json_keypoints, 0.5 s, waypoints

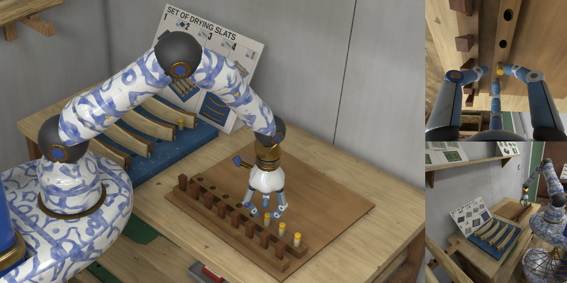R 432 -290 90, 2 -1 -100, 91 -41 2, 32, tips 0 -24 146, 21 12 147, -21 12 147. Base. Camera -571 -1032 1240, 59 54 -60, 69 -73 2
{"arm": {"points": [430.4, -289.1, 210.5, 408.7, -279.5, 90.0, 456.0, -300.9, 91.0], "thumb": [0.0, -24.0, 146.5], "index": [20.8, 11.5, 146.9], "middle": [-21.0, 11.9, 146.7]}, "base": [0.0, 0.0, 0.000]}

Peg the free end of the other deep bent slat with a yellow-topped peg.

{"arm": {"points": [431.6, -286.5, 189.5, 409.6, -277.7, 69.0, 457.2, -298.9, 70.0], "thumb": [0.0, -23.9, 146.4], "index": [20.5, 11.5, 146.8], "middle": [-20.5, 11.6, 146.7]}, "base": [-0.1, -0.2, 0.000]}
